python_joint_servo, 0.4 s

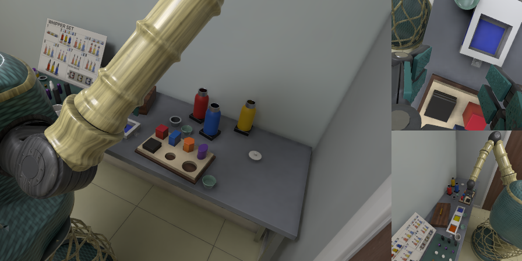R joints 145 24 37 139 -63 -34 -18, 471 -50 142, 2 16 -99, 99 10 3, 74. Torso joints 635. Base. Camera -137 -627 765, 71 32 -63, 48 -87 10
arm.servo_j([2.530, 0.414, 0.644, 2.424, -1.095, -0.585, -0.313])
arm.gripper.move(0.074)
torso.move(0.635)
base.move(0.000, 0.000, 0.000)

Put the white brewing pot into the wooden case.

arm.servo_j([2.479, 0.253, 0.836, 2.344, -1.027, -0.632, -0.349])
